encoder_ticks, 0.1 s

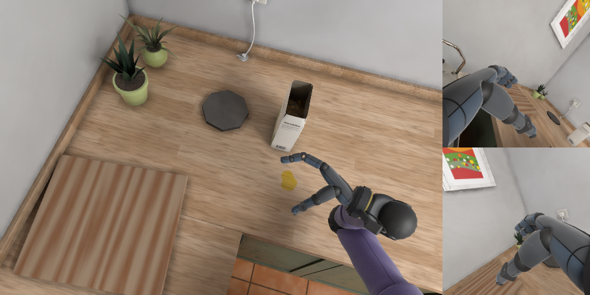R joints 33 48 43 144 47 -102 80, 373 -451 391, 88 31 -36, 43 -85 31, 83, tips 17 -11 104, 26 92 107, 7 92 107. L joints 37 25 -12 120 71 -57 63, 487 96 271, -6 -98 -18, -99 8 -12, 83, tips 17 11 104, 26 -92 107, 7 -92 107. Torso joints 380. Camera 481 -194 1015, 8 -42 -90, -96 -27 5
2421,2589,2543,3684,2579,893,2956,83,17,-11,104,26,92,107,7,92,107,2468,2329,1910,3413,2852,1395,2764,83,17,11,104,26,-92,107,7,-92,107,380

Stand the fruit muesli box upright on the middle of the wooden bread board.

2484,2591,2532,3676,2587,851,2946,83,17,-11,104,26,92,107,7,92,107,2491,2357,1896,3429,2856,1409,2799,83,17,11,104,26,-92,107,7,-92,107,361
